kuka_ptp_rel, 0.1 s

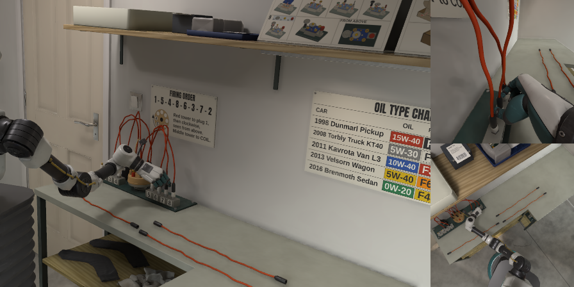R joints 46 7 52 -50 -80 127, 635 -451 896, 53 -36 -77, -44 -89 11, 13, tips 16 27 124, 15 67 126, 7 44 69, -10 41 61, -22 40 55. Torso joints 316. Base. Camera -1237 -1083 1595, 94 21 -25, 24 -97 6

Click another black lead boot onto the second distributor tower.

PTP_REL {A1 -0.42, A2 -0.05, A3 1.07, A4 0.07, A5 -0.47, A6 -0.46}
GRIP(13.6)
SET_middle({middle_x -0.1, middle_y 0.3, middle_z 1.0})
